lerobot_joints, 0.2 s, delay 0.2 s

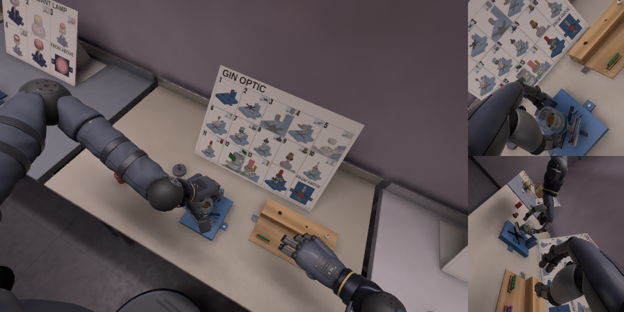R joints 114 67 -147 113 6 25 46, 455 -196 1033, 31 37 -87, 5 91 40, 24, tips 15 27 124, 24 66 126, 6 66 126, -10 40 66, -21 39 60. L joints 82 36 -107 125 34 -73 92, 452 67 985, 0 0 -100, -98 19 0, 47, tips 15 -16 125, 24 -78 126, 6 -78 125, -10 -40 66, -21 -39 60. Torso joints 805. Camera 216 -89 1647, 53 22 -82, 53 -84 12
{"right_j1.pos": 113.7, "right_j2.pos": 66.7, "right_j3.pos": -146.7, "right_j4.pos": 113.0, "right_j5.pos": 6.3, "right_j6.pos": 25.4, "right_j7.pos": 46.2, "right_grip.pos": 25, "right_thumb_x.pos": 14.6, "right_thumb_y.pos": 27.2, "right_thumb_z.pos": 124.5, "right_index_x.pos": 23.6, "right_index_y.pos": 66.3, "right_index_z.pos": 125.7, "right_middle_x.pos": 6.3, "right_middle_y.pos": 65.7, "right_middle_z.pos": 125.8, "right_ring_x.pos": -9.8, "right_ring_y.pos": 40.4, "right_ring_z.pos": 66.2, "right_little_x.pos": -21.5, "right_little_y.pos": 39.1, "right_little_z.pos": 59.5, "left_j1.pos": 82.3, "left_j2.pos": 35.7, "left_j3.pos": -107.4, "left_j4.pos": 124.8, "left_j5.pos": 33.8, "left_j6.pos": -73.5, "left_j7.pos": 91.8, "left_grip.pos": 49, "left_thumb_x.pos": 15.2, "left_thumb_y.pos": -15.6, "left_thumb_z.pos": 124.6, "left_index_x.pos": 23.8, "left_index_y.pos": -78.1, "left_index_z.pos": 125.7, "left_middle_x.pos": 6.3, "left_middle_y.pos": -77.8, "left_middle_z.pos": 125.4, "left_ring_x.pos": -9.6, "left_ring_y.pos": -40.4, "left_ring_z.pos": 65.7, "left_little_x.pos": -21.0, "left_little_y.pos": -39.1, "left_little_z.pos": 59.8, "t1.pos": 804.9}

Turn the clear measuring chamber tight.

{"right_j1.pos": 113.7, "right_j2.pos": 66.7, "right_j3.pos": -146.7, "right_j4.pos": 113.0, "right_j5.pos": 6.2, "right_j6.pos": 25.4, "right_j7.pos": 46.2, "right_grip.pos": 24, "right_thumb_x.pos": 14.7, "right_thumb_y.pos": 27.1, "right_thumb_z.pos": 124.4, "right_index_x.pos": 23.6, "right_index_y.pos": 65.5, "right_index_z.pos": 125.2, "right_middle_x.pos": 5.7, "right_middle_y.pos": 65.8, "right_middle_z.pos": 125.8, "right_ring_x.pos": -9.8, "right_ring_y.pos": 40.4, "right_ring_z.pos": 65.9, "right_little_x.pos": -21.3, "right_little_y.pos": 39.1, "right_little_z.pos": 58.9, "left_j1.pos": 76.2, "left_j2.pos": 21.8, "left_j3.pos": -100.2, "left_j4.pos": 116.5, "left_j5.pos": 42.8, "left_j6.pos": -106.0, "left_j7.pos": 128.0, "left_grip.pos": 50, "left_thumb_x.pos": 15.0, "left_thumb_y.pos": -15.5, "left_thumb_z.pos": 124.6, "left_index_x.pos": 23.7, "left_index_y.pos": -78.9, "left_index_z.pos": 125.7, "left_middle_x.pos": 6.3, "left_middle_y.pos": -78.5, "left_middle_z.pos": 125.4, "left_ring_x.pos": -9.6, "left_ring_y.pos": -40.4, "left_ring_z.pos": 65.6, "left_little_x.pos": -20.8, "left_little_y.pos": -39.1, "left_little_z.pos": 60.0, "t1.pos": 804.8}
